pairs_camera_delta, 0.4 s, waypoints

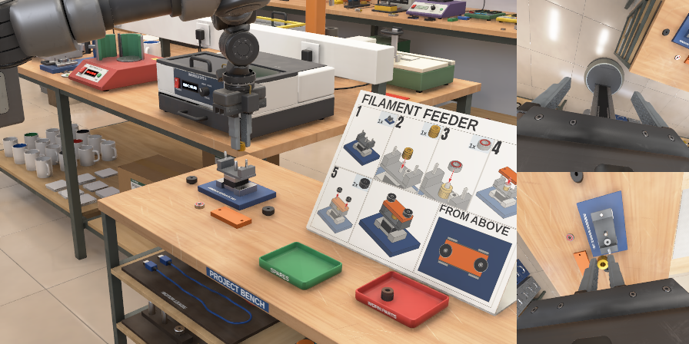R -38 -64 1439, 1 93 36, 75 -24 62, 18. L -459 -295 1505, 1 93 36, 73 24 -64, 110. Base. Camera 596, -1 -93 -36

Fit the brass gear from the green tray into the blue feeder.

R: position x=-14 y=+6 z=+41 rotation rx=-0.1 ry=+0.1 rz=-0.2 grip=-18 | L: position x=+0 y=+0 z=+0 | base forward=+0 left=+0 turn_left=+0.0
